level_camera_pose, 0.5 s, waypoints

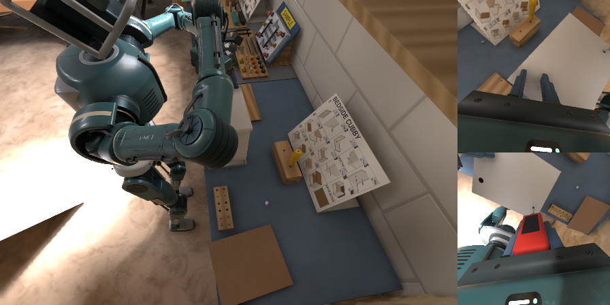R -44 444 500, 0 100 -2, 75 -1 -66, 42. L 20 597 691, 41 76 -51, -78 0 -63, 30. Base. Camera 1712, 1 85 53, 100 -1 0
R489611375500600498575499434042 L505649423541576449422500437030 B500500500

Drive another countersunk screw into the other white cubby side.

R489614375499600498575500434020 L505651423540577450422500437030
